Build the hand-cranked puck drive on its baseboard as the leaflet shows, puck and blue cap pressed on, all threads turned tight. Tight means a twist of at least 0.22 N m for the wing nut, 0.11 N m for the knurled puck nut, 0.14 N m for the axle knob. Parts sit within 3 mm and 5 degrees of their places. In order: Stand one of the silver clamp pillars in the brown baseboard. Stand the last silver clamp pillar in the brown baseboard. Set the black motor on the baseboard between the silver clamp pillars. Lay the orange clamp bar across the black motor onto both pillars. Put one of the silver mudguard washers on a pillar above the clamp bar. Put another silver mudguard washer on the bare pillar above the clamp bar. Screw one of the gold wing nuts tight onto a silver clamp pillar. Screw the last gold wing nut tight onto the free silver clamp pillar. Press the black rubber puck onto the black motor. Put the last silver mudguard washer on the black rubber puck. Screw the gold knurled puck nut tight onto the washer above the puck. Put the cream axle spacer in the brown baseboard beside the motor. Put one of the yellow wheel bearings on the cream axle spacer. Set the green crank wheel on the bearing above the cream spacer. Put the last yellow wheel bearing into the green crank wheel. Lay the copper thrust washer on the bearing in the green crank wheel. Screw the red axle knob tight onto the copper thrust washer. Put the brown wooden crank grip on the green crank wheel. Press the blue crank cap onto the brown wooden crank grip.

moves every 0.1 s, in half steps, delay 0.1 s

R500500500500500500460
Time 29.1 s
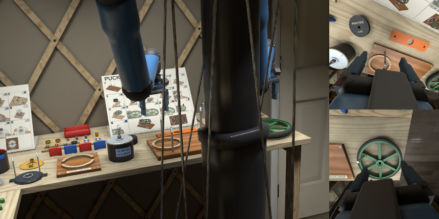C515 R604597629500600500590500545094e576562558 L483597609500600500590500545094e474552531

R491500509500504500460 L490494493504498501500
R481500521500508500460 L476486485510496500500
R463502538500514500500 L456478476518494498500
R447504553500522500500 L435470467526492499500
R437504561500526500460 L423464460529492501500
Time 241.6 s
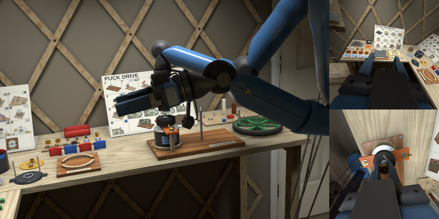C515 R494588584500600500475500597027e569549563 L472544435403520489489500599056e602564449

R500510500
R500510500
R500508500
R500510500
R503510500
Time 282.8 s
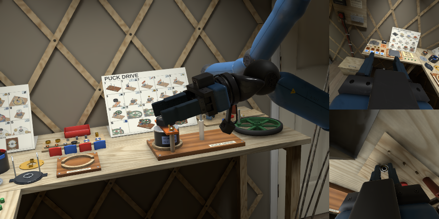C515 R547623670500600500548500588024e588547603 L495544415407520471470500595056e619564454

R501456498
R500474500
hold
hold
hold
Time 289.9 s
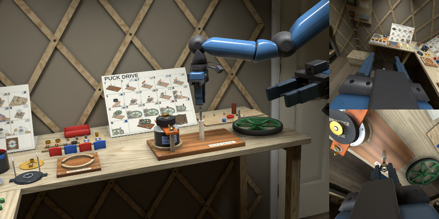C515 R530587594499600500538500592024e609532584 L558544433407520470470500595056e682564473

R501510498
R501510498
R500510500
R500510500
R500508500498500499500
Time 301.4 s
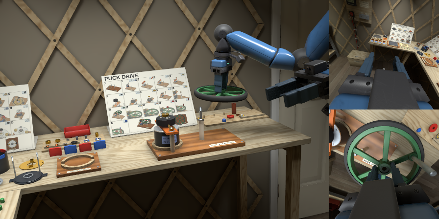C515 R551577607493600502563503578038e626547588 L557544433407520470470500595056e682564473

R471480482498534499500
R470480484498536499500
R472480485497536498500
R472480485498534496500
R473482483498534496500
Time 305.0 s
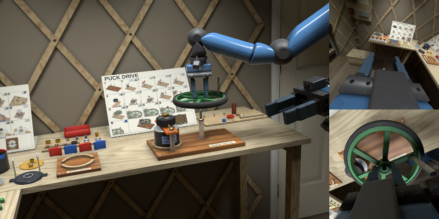C515 R530580594501600500600499502038e607538584 L557554433407520470470500595056e682573473

R503492500
hold
R503492500500502500500
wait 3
R501496498
R501500498500500503500
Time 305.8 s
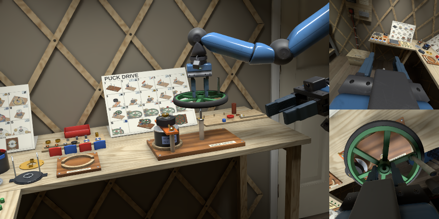C515 R530579594501600500600499501038e607538584 L557554433407520470470500595056e682573473

R503502500
R503502500
R503502500
R503502500
R503504500
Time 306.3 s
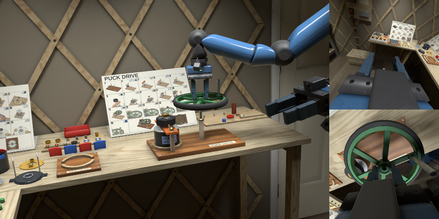C515 R530582594500600500600500501038e608540584 L557554433407520470470500595056e682573473

R501504498
R501504498
R501502498
R503498500
hold
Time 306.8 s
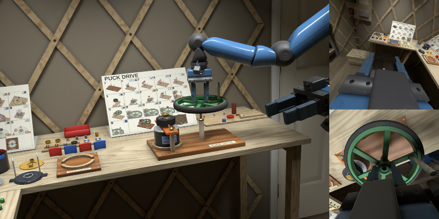C515 R530585594500600500600500501038e608540584 L557554433407520470470500595056e682573473

hold
R503508500
R503524500
R503530500
R501524498
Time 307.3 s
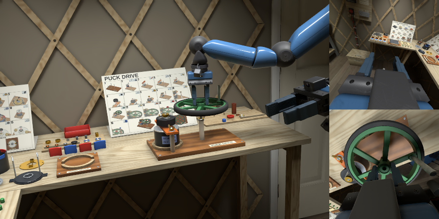C515 R530589594499600500600501501038e609541584 L557554433407520470470500595056e682573473

R501518498
R500512497
R501506498
R501504498
R503506500
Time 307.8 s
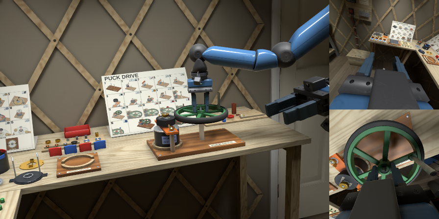C515 R530595594499600500600501501038e609541583 L557554433407520470470500595056e682573473

R503506500
hold
hold
hold
R500500500
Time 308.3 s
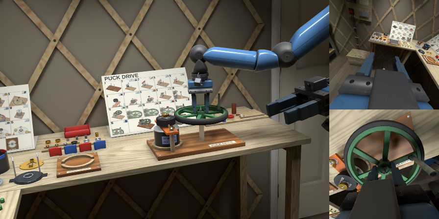C515 R530596594499600501600501501038e610542583 L558554433407520470470500595056e682573473

R502496501
R500496503
R500496507
R498494506
hold
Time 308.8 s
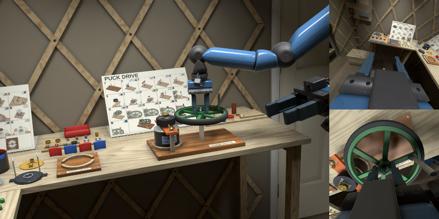C515 R530596594500600500600500501038e609541584 L557554433407520470470500595056e682574473

R501488498
R501488496
R503490492
R504492491
hold
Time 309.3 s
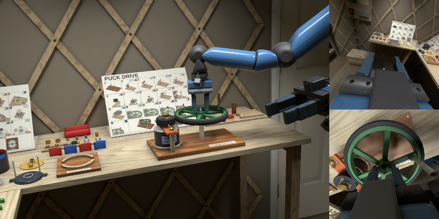C515 R530596594499600500600501501038e610542583 L557554433407520470470500595056e682573473

hold
R501494498
R502496501
R502498501
R500500500
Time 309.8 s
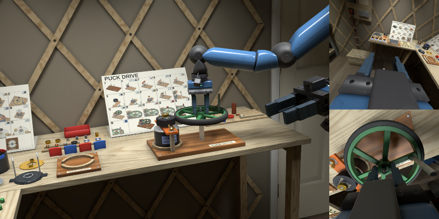C515 R530596594500600500600500501038e610542583 L557554433407520470470500595056e682573473

hold
hold
hold
hold
R502498501500500500513
hold
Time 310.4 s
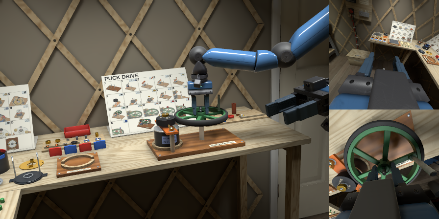C515 R530597594500600500600500501038e609541583 L557554433407520470470500595056e682573473

hold
hold
R501502498
hold
hold
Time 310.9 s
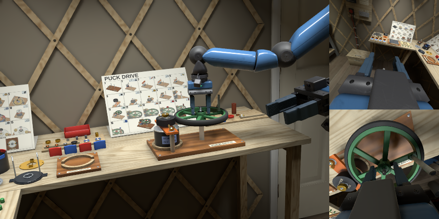C515 R530597594500600500600500501051e609541583 L558554433407520470470500595056e682573473

hold
hold
R502500501
hold
R499502502
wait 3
R501476498500500500490
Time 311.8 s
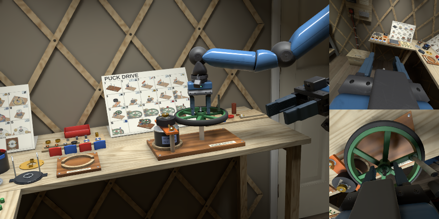C515 R530597594500600500600500501051e609541584 L558554433407520470470500595056e682573473

R502452501
R504428508500498503500
R512414518
R529428538500498503500
R545452561501496506500
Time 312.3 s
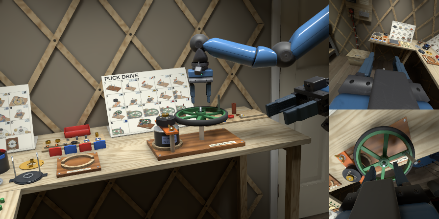C515 R531581597498600500600502502051e610542586 L558554433407520470470500595056e682573473

R555484578501494506500
R559508586502494504500
R562526586503494500500
R561536583502492497500
R559542579501492496500
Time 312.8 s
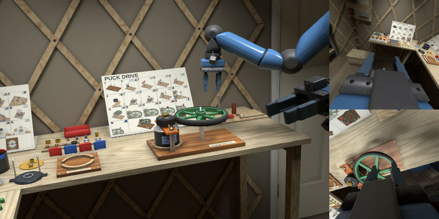C515 R547581618494600502600506508041e622552595 L558554433407520470470500595056e682573473

R559546579499494494500
R558550578499494494500
R558552578499494494500
R556550577498494496500
R556552577500494497500
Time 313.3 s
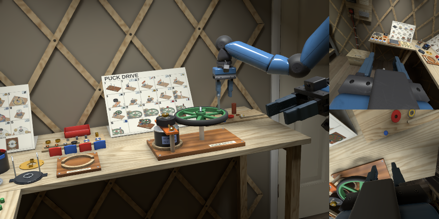C515 R563594640499600500599501515041e632556603 L558554433407520470470500595056e682573473

R556552574501496498500
R556554574500496500500
R556554574500494500500
R553556574502494501500
R551556570503494500500
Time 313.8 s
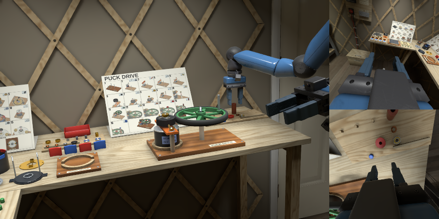C515 R579609661499600499598501520041e640558610 L558554433407520470470500595056e682573473

R545556561501494498500
R530550541
R515540520
R504520508502500501500
hold
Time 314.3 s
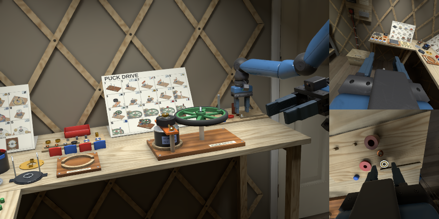C515 R587623673500600499597500523041e642556615 L558554433407520470470500595056e682573473

hold
hold
hold
hold
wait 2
R498500499
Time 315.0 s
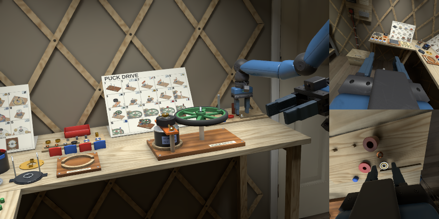C515 R587623673499600500597501523041e642557615 L558554433407520470470500595056e682573473

R499504502
R499506502
R500508500
R500508500
R500508500
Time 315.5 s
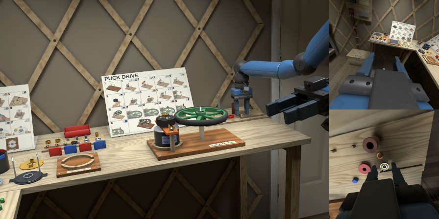C515 R587625673500600500597501523041e641556615 L558554433407520470470500595056e682573473

R500506500
R500506500
R500506500
hold
hold
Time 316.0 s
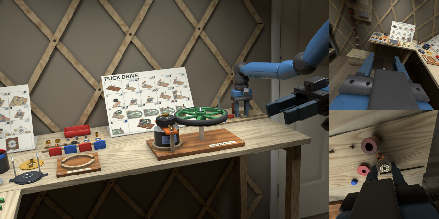C515 R587626673500600500597501523041e641556615 L558554433407520470470500595056e682573473

hold
R501498498500500500460
R500498500500500500460
R500500500500500500460
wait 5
R500498500500500500467
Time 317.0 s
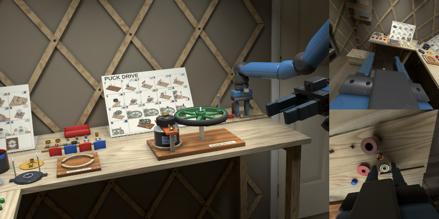C515 R587626673499600500597501523026e641556615 L558554433407520470470500595056e682573473

hold
hold
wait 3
R500480500
R500456497
R488442482500496500500
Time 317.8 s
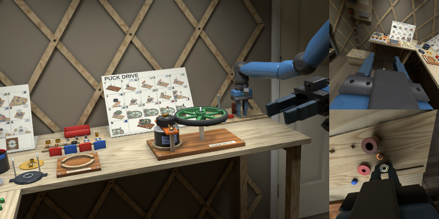C515 R587623673499600500597501523024e642556615 L558554433407520470470500595056e682573473

R475436463500490500500
R462438443500486500500
R450448428498482499500
R444456423498482499500
R442460422500480500500
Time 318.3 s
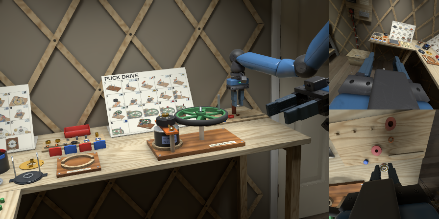C515 R577607659500600500594500535024e638558608 L558554433407520470470500595056e682573473

R442466420500480500500
R443468418498480499500
R442470420500480500500
R440472418500480500500
R440472418499480502500
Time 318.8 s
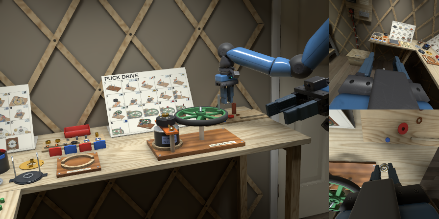C515 R561598637500600501586500552024e629556599 L558554433407520470470500595056e682573473

R443474418497480500500
R441474417500478500500
R440474418500478500500
R440472418500480500500
R443472418499480502500
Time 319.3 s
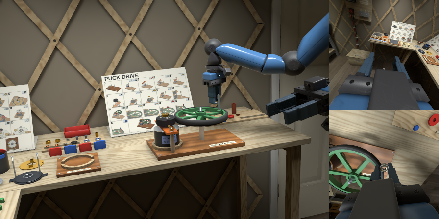C515 R544591614500600500574500568024e618549591 L558554433407520470470500595056e682573473

R445474422499480502500
R449478430500482500500
R461482448500488500500
R477488467499492502500
R488494482
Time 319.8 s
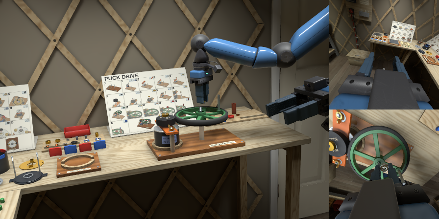C515 R531585596500600500562500578024e609541584 L557554433407520470470500595056e682573473

R494496491500498500500
hold
hold
R500500500
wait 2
R500502500
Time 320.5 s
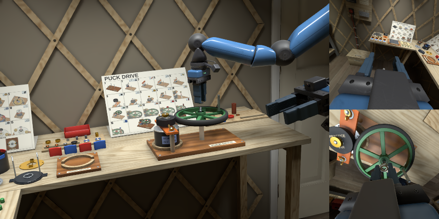C515 R530585594500600500561500579024e608540584 L558554433407520470470500595056e682573473

R500506500
R500508500
R502510501
R503510500
R501510498
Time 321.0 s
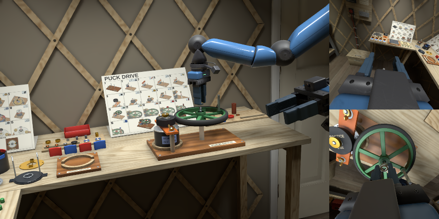C515 R530586594500600500561500579024e608540584 L558554433407520470470500595056e682573473

R500510500
R500510500
R500510500
R500508500
R500504500
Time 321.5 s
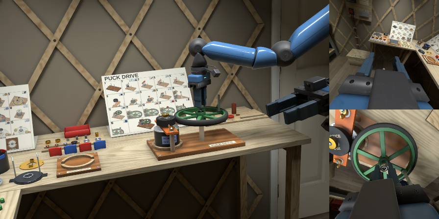C515 R530590594500600500561500579024e609540584 L558554433407520470470500595056e682573473

hold
hold
R501504498500488500500
R501508498500476500500
R501510498500470500500
